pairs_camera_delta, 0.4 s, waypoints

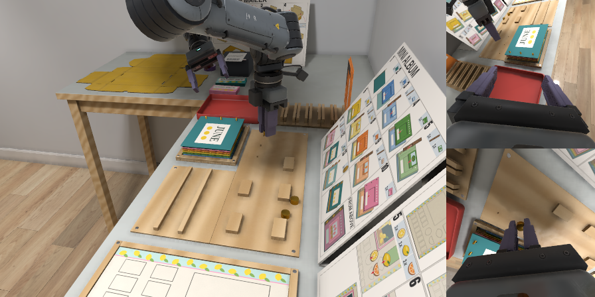R 114 -50 869, 6 85 52, 45 44 -78, 17. L -40 -210 1044, 26 88 -41, -89 38 25, 94. Base. Camera 463, -5 -86 -52

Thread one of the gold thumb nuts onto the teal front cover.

R: position x=-38 y=-29 z=+20 rotation rx=-2.4 ry=-35.2 rz=-21.3 grip=-7 | L: position x=+0 y=+0 z=+0 rotation rx=+0.1 ry=+0.0 rz=+0.0 | base forward=+0 left=+0 turn_left=+0.0
